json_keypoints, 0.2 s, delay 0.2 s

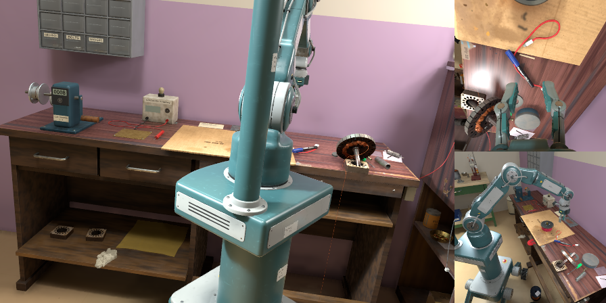R 264 -542 184, 1 0 -100, 79 -62 1, 30. Base. Camera -470 740 435, 60 -74 -31, -76 -65 9
{"arm": {"points": [263.1, -541.7, 303.8, 244.3, -526.1, 183.7, 283.9, -557.0, 184.0]}, "base": [0.0, 0.0, 0.000]}

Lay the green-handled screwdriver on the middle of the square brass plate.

{"arm": {"points": [186.1, -607.9, 300.8, 180.1, -583.5, 180.8, 192.2, -632.3, 180.8]}, "base": [0.0, -0.2, 0.000]}
